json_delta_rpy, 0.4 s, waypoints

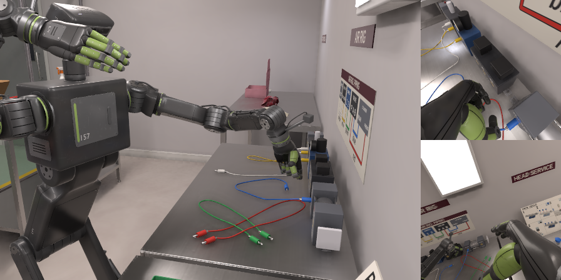R 334 -137 481, 21 80 -56, 98 -18 10, 96, tips 15 -12 123, 21 106 124, 4 106 125, -13 107 122, -28 104 102. L 637 331 90, 42 -31 -85, 10 -92 38, 13, tips 17 -27 106, 17 -67 108, 7 -43 74, -10 -41 65, -22 -40 58. Base. Camera 941 -680 520, -51 81 -28, 85 53 0

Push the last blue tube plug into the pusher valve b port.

{"right": {"position": {"x": -0.2, "y": 0.1, "z": -0.1}}, "left": {"position": {"x": -33.0, "y": 48.7, "z": 8.0}, "rotation": {"roll": 7.8, "pitch": -1.3, "yaw": -23.8}, "thumb": {"thumb_x": -0.2, "thumb_y": 0.8, "thumb_z": -0.2}, "index": {"index_x": 0.0, "index_y": 0.1, "index_z": -0.1}, "middle": {"middle_x": 0.0, "middle_y": 0.1, "middle_z": -0.5}, "ring": {"ring_x": 0.0, "ring_y": 1.0, "ring_z": 1.0}, "little": {"little_x": 0.4, "little_y": 0.0, "little_z": 1.4}}, "base": {"forward": 0.2, "left": -0.5, "turn_left": 0.0}}
